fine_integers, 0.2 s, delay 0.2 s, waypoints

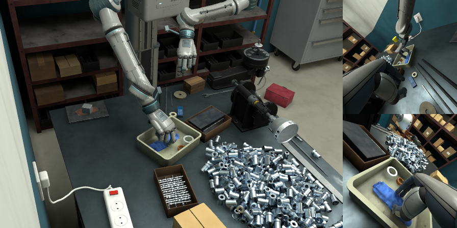R 639 -357 22, 0 0 -100, 95 31 0, 27, tips 15 25 122, 24 68 123, 6 68 122, -9 31 78, -18 32 70. L 435 -142 153, 10 -7 -99, -81 58 -13, 15, tips 15 -32 122, 24 -63 123, 6 -63 123, -8 -31 78, -18 -32 70. Camera 1434 -964 932, -62 49 -62, 58 81 6
63924,-35705,2224,-18418,-25435,74,2724,1482,2549,12187,2370,6766,12271,595,6779,12249,-853,3147,7842,-1788,3200,7033,43536,-14190,15259,-14078,27404,-1741,1518,1485,-3246,12179,2392,-6270,12277,642,-6258,12272,-843,-3149,7817,-1831,-3221,7003

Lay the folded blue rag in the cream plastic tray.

63925,-35704,6224,-18426,-25445,57,2557,1493,2666,12187,2366,6803,12294,597,6772,12252,-874,3073,7715,-1749,3248,7030,43513,-14180,15293,-13879,27528,-1715,1528,1476,-3276,12170,2389,-6267,12277,638,-6213,12295,-851,-3080,7768,-1802,-3233,7026
